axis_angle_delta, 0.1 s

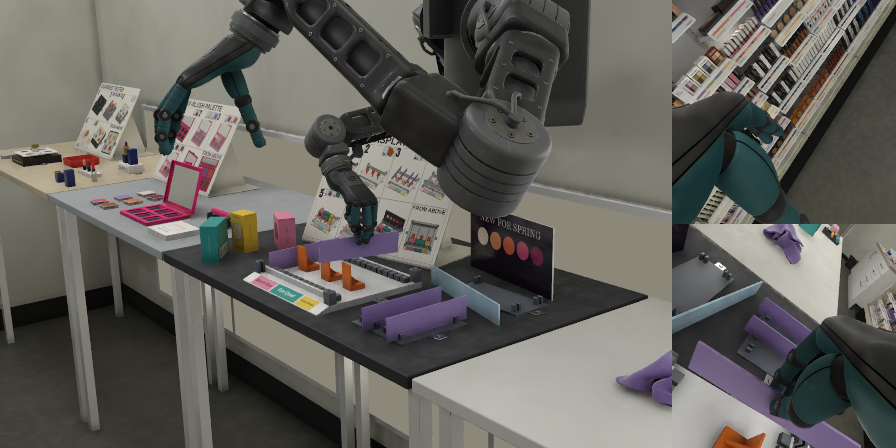R 209 -288 129, 3 3 -100, -48 88 1, 0, tips 15 39 124, 23 53 125, 6 52 125, -10 42 56. L 460 301 433, 0 0 -100, -100 0 0, 96, tips 15 12 123, 21 -106 124, 4 -106 125, -12 -107 122. Base. Camera 398 1477 617, -8 -97 -25, -100 9 -4

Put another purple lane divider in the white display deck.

right position: 2.4 -5.6 -0.1; rotation: 0.19 -0.98 -0.01 0.6; thumb: 0.1 1.4 -0.5; index: -0.1 -0.7 -0.2; middle: -0.1 -0.7 -0.4; ring: 0.0 0.0 0.1
left position: 0.0 0.0 0.0; rotation: 0.87 -0.12 0.48 0.1
base: 0.0 0.0 0.0
